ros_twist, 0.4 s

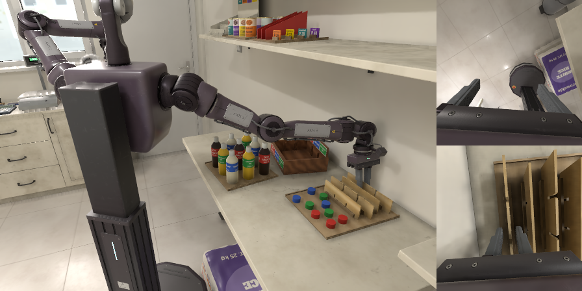R 246 -843 54, -20 -13 -97, -55 83 0, 24. L 433 297 354, 0 0 -100, 0 -100 0, 110. Base. Camera -745 -555 647, 87 25 -42, 26 -97 -4

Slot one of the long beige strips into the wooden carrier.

right_twist: {linear: {x: -0.001, y: 0.002, z: 0.001}, angular: {x: -0.02, y: 0.01, z: 0.00}}
right_gripper: {position: 0.000}
left_twist: {linear: {x: 0.000, y: 0.000, z: 0.000}, angular: {x: 0.00, y: 0.00, z: 0.00}}
left_gripper: {position: 0.110}
cmd_vel: {linear: {x: 0.000, y: 0.000}, angular: {z: 0.000}}
